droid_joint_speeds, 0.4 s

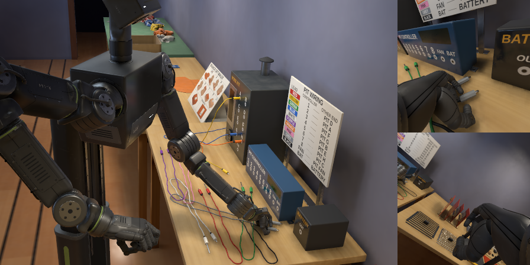R joints 29 127 -82 132 -126 -24 -158, 300 -401 345, 31 14 -94, 85 40 34, 13, tips 14 22 91, 14 58 91, 6 37 62, -9 34 56, -18 33 50. L joints 16 8 -30 56 -37 -61 142, 530 241 0, 53 -4 -85, -9 -100 -1, 15, tips 14 -21 91, 14 -59 93, 5 -37 62, -8 -34 56, -18 -33 50. Torso joints 934. Base. Camera 608 -1103 994, -25 87 -42, 95 29 5

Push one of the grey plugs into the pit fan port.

[0.00, 0.00, 0.00, 0.00, 0.00, 0.01, 0.00, 0.84, 0.000, 0.000, 0.000, 0.000, 0.000, 0.000, 0.000, 0.000, 0.000, 0.000, 0.000, 0.000, 0.000, 0.000, 0.000, 0.01, -0.02, -0.01, -0.04, -0.02, 0.01, 0.03, 0.82, 0.000, 0.000, 0.000, 0.004, 0.003, -0.004, 0.000, 0.000, 0.000, 0.000, 0.000, 0.000, 0.000, 0.000, 0.000, 0.000, 0.000, 0.000, 0.000]
